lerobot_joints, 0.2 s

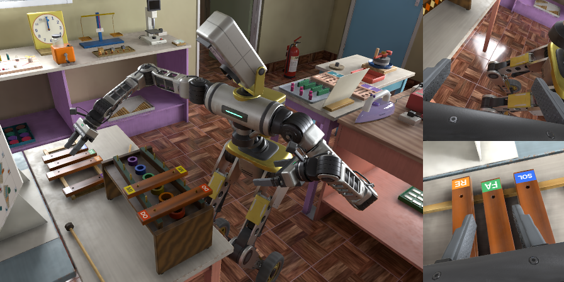R joints 91 90 -101 103 -123 38 41, 504 -506 834, 73 -15 -67, -20 -98 1, 50. L joints -9 57 41 131 -47 97 -42, 245 239 959, -1 -85 -52, -100 -1 3, 110. Torso joints 276. Base. Camera 1016 625 1599, -66 -53 -53, -64 77 4
{"right_j1.pos": 90.7, "right_j2.pos": 89.6, "right_j3.pos": -101.3, "right_j4.pos": 102.5, "right_j5.pos": -122.6, "right_j6.pos": 38.4, "right_j7.pos": 41.4, "right_grip.pos": 45, "left_j1.pos": -9.4, "left_j2.pos": 56.9, "left_j3.pos": 41.0, "left_j4.pos": 131.0, "left_j5.pos": -47.1, "left_j6.pos": 97.1, "left_j7.pos": -41.9, "left_grip.pos": 100, "t1.pos": 276.4, "forward.pos": 0.0, "left.pos": 0.0, "turn_left.pos": 0.0}

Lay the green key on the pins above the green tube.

{"right_j1.pos": 90.6, "right_j2.pos": 89.5, "right_j3.pos": -101.4, "right_j4.pos": 102.5, "right_j5.pos": -123.0, "right_j6.pos": 38.3, "right_j7.pos": 41.8, "right_grip.pos": 45, "left_j1.pos": -9.4, "left_j2.pos": 56.9, "left_j3.pos": 41.0, "left_j4.pos": 131.0, "left_j5.pos": -47.1, "left_j6.pos": 97.1, "left_j7.pos": -41.9, "left_grip.pos": 100, "t1.pos": 276.4, "forward.pos": 0.0, "left.pos": 0.0, "turn_left.pos": 0.0}
